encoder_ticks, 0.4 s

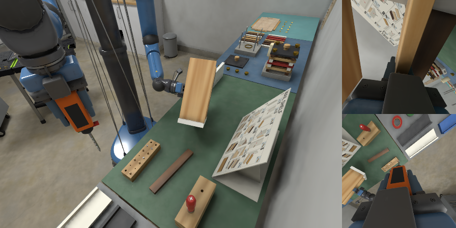R joints -8 71 43 0 -113 0, 739 -124 1286, 1 0 -100, 14 -99 0, 46. L joints -10 -13 88 -95 -63 -35, 462 348 1001, 61 79 -5, -63 45 -63, 22. Torso joints 831. Base. Camera 1092 -9 1557, -69 21 -70, 35 93 -7
1959,2860,2535,2048,759,2047,46,1930,1895,3050,972,1333,1650,22,831,0,0,2048

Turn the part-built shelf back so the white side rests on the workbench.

1959,2856,2547,2048,751,2047,37,1946,1915,2979,914,1324,1413,0,831,0,0,2048
